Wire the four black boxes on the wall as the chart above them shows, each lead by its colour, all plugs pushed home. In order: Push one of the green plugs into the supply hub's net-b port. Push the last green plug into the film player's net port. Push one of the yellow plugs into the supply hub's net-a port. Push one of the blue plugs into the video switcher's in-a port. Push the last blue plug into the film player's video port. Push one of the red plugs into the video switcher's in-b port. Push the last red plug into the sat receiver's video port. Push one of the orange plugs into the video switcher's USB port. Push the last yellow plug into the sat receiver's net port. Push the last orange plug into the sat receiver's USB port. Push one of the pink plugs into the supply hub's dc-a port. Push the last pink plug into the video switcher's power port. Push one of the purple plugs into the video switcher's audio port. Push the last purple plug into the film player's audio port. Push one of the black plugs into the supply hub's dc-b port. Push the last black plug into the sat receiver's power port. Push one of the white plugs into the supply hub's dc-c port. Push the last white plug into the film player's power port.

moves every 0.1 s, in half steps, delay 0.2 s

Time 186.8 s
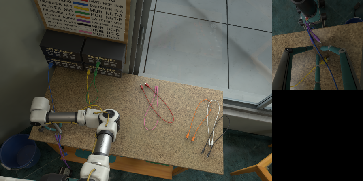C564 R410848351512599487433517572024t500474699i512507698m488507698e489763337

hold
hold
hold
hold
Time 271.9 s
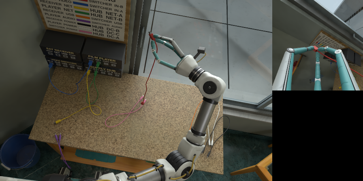C564 R533682396432509573506600493013t500478700i508503700m493505700e562740284

R468490428494494492500
R468494428494494492500
R470492426493494493500
R470490426493494493500
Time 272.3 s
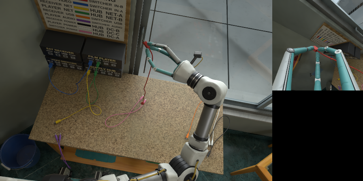C564 R528681385430515570511599490013t500478700i508503700m493505700e565737279

R470490426491496492500e509490460
R468492428491494492500e508490461
R468492428491494492500e506496467
R468492428494494492500e505496464
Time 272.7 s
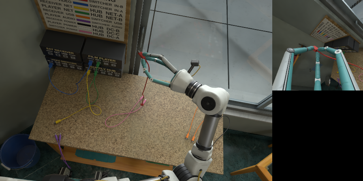C564 R523680372429522567516598485013t500478700i508503700m493505700e567735270

R468492428494494492500e503498476
R468492428492494490500
R468494431493496493500
R464498435491496495500
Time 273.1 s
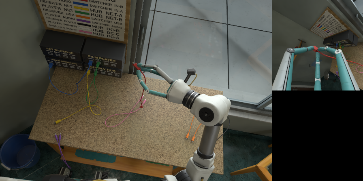C564 R518680359428528564521596482013t500478700i508503700m493505700e568734264

R458510448489496501500
R449524467489498506500
R440540486488502513500
R434550502488504516500
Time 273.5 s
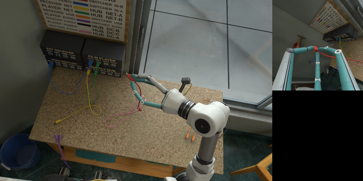C564 R512681348427532561523595477013t500478700i508503700m493505700e568735262

R430556509487504520500
R428558510487504520500
R425558511485504522500
R424556512485504522500
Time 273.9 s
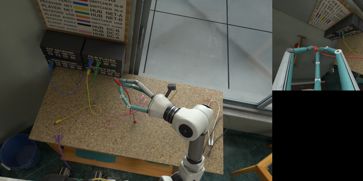C564 R501690348426529560513594470013t500478700i508503700m493505700e566745265

R417550517485504522500
R412544523485506522500
R405538527484506523500
R402534530486506525500
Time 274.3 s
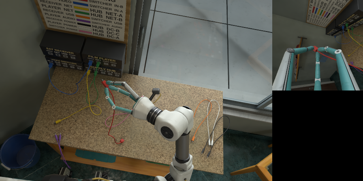C564 R488700351424525560499592461013t500478700i508503700m493505700e561756265

R398532532484506526500
R397530533484506526500e488520519
R397530533484506526500e483522531
R397528533486506525500e477532544
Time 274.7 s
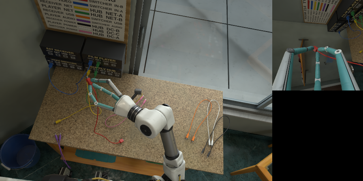C564 R471706357423519561484586452013t500478700i508503700m493505700e559760267

R400532533486506525500e471534547
R400536533484506526500e467536545
R407548534484508526500e462548533
R418566536483508528500
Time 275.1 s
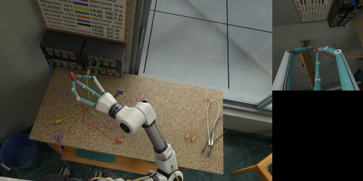C564 R453712363423513562469578445013t500478700i508503700m493505700e556763275

R431584540483508528500
R440600542482508529500
R444608544482508529500
R445612545480508531500
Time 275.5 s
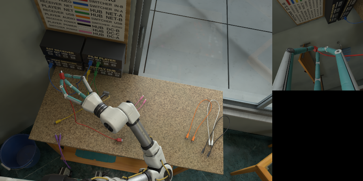C564 R440724370424507564455565439013t500478700i508503700m493505700e548773280

R445612545480508531500
R445612545480508531500
R445612545482508529500e425566464
R445612545482508529500e428556467
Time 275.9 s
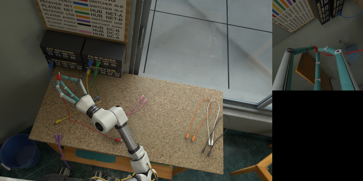C564 R430743378426501567441547434013t500478700i508503700m493505700e534790275

R445614545480508528500e431548472
R447612546480508528500e432540479
R458588535484508523500e451528485
R475552518
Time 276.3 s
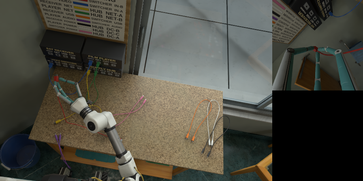C564 R421763387429496570431528433013t500478700i508503700m493505700e520801269

R490518505
hold
hold
hold
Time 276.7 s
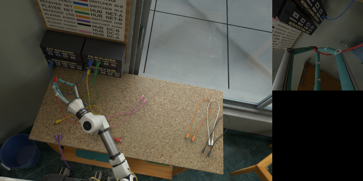C564 R417772391432494573428518434013t500478700i508503700m493505700e513805267

R494502500499502501500
R479534514493502510500
R462572530487506520500
R450602543483508528500e370548471
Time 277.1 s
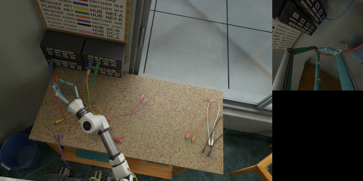C564 R417773391432494573427517434013t500478700i508503700m493505700e513805267

R445612545482510529500e318554456
R445612545482508529500e298542457
R447608546482508529500e310520474
R456598552483508528500
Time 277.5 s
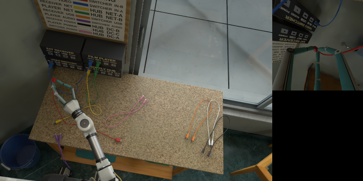C564 R409790399436491576424499435013t500478700i508503700m493505700e494812264

R464582557485508522500
R480556563489506515500
R495530571493504507500
R506512576
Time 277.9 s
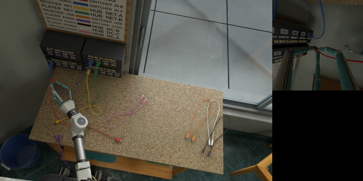C564 R402806408440489580423480439013t500478700i508503700m493505700e464814262

R511502575
R510500563
R506496546
R503498527
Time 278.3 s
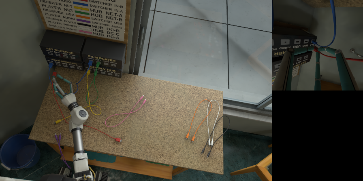C564 R403809422442489580423478441013t500478700i508503700m493505700e459811273

hold
hold
hold
hold
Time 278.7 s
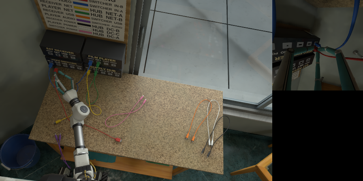C564 R404809427442489580423477441013t500478700i508503700m493505700e459809280

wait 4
R499498499
hold
R500500500
hold
R499498499
hold
hold
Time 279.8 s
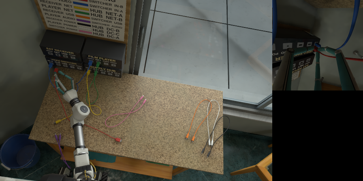C564 R404810427442489581423478441013t500478700i508503700m493505700e459809280

R496498499
R493498499 B500498500
R490498499 B500496500
R489498501 B500495500
R487498499 B500494500
R483498501 B500493500
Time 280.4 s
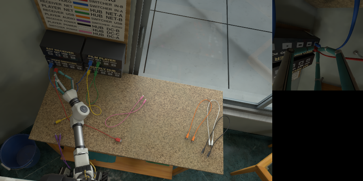C564 R404810427442489581423478441013t500478700i508503700m493505700e459809280

R477498501 B500492500
R476498503 B500490500
R473496503 B500489500
R472496501 B500488500
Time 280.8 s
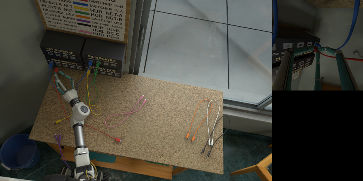C564 R404810427442489581423478441013t500478700i508503700m493505700e460809280

R469498501 B499487500
R466498502 B499486500
R465496503 B500486500
R463498505 B500485500
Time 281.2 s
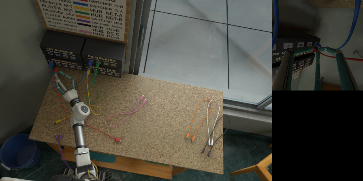C564 R405810427442489580423478441013t500478700i508503700m493505700e462808280

R462498506 B500485500
R462498503 B500484500
R459496503 B500483500
R458498505 B500483500
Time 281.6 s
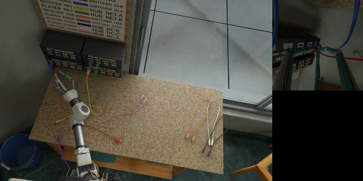C564 R405810427442489580423478441013t500478700i508503700m493505700e463806281

R459498503 B500483500
R459498503 B499483500
R458498502 B499483500
R458496502 B500483500
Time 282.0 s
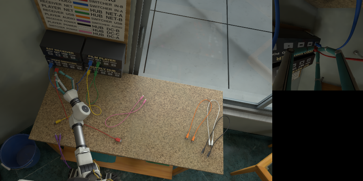C564 R405810427442489581423478441013t500478700i508503700m493505700e465804282

R458496505 B500484500
R459498506e485486516 B500484500
R462498503e496490516 B500485500
R462498503e499494516 B500485500
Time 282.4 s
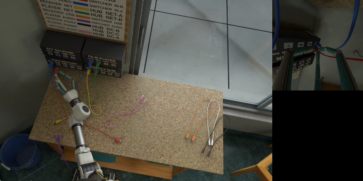C564 R405810427442489580423478441013t500478700i508503700m493505700e467801282

R466498504e499494516 B499486500
R465498503e498492514 B500486500
R469498501e498492514 B500488500
R470498503e499492513 B500489500
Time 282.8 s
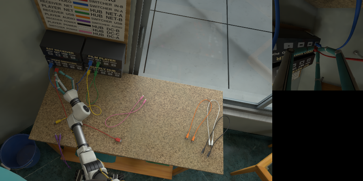C564 R405810427442489580423478441013t500478700i508503700m493505700e472800284

R472498501e499494513 B499490499
R473498500e499494513 B500490499
R479500500e499494510 B500492500
R482498502e499494510 B500493501
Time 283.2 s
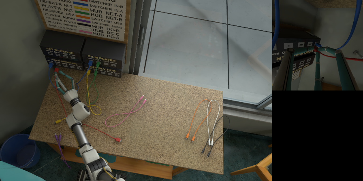C564 R405809427442489581423478441013t500478700i508503700m493505700e477798285

R483498501e500496508 B500494500
R484496499e500496508 B500496500
Re500496506 B500497500
R493498499
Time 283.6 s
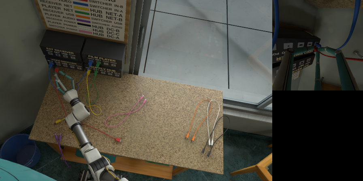C564 R405810427442489581423478441013t500478700i508503700m493505700e480797287

hold
hold
hold
Re512502505
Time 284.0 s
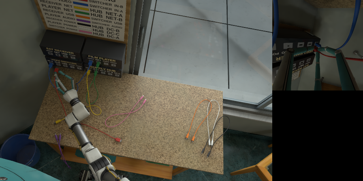C564 R405810427442489581423478441013t500478700i508503700m493505700e480797287

Re522506506
Re529508510
Re530508508
Re529506510
